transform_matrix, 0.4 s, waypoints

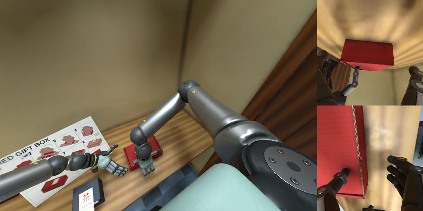R 399 -112 851, 14 -1 -99, -99 2 -14, 82, tips 0 -55 145, 23 45 146, 0 45 147, -23 45 146. L 501 2 860, -2 -73 -68, 100 -2 -1, 126, tips 0 91 135, 23 -90 136, 0 -90 136, -23 -90 136. Base. Camera 127 -43 1550, 64 -39 -66, -52 -86 0
right matrix: -0.022 -0.990 0.140 0.399 -1.000 0.021 -0.011 -0.112 0.008 -0.140 -0.990 0.851; gripper: 0.082; thumb: 0.000 -0.055 0.145; index: 0.023 0.045 0.146; middle: 0.000 0.045 0.147; ring: -0.023 0.045 0.146
left matrix: 0.010 1.000 -0.022 0.501 0.681 -0.023 -0.732 0.002 -0.733 -0.007 -0.681 0.860; gripper: 0.126; thumb: 0.000 0.091 0.135; index: 0.023 -0.090 0.136; middle: 0.000 -0.090 0.136; ring: -0.023 -0.090 0.136
base: 0.000 0.000 0.000

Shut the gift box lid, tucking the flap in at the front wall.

right matrix: -0.022 -0.990 0.136 0.400 -1.000 0.021 -0.010 -0.112 0.007 -0.136 -0.991 0.854; gripper: 0.081; thumb: 0.000 -0.051 0.146; index: 0.023 0.050 0.146; middle: 0.000 0.050 0.147; ring: -0.023 0.050 0.146
left matrix: 0.010 1.000 -0.023 0.501 0.681 -0.024 -0.732 0.003 -0.732 -0.008 -0.681 0.865; thumb: 0.000 0.088 0.138; index: 0.023 -0.086 0.139; middle: 0.000 -0.085 0.140; ring: -0.023 -0.086 0.140
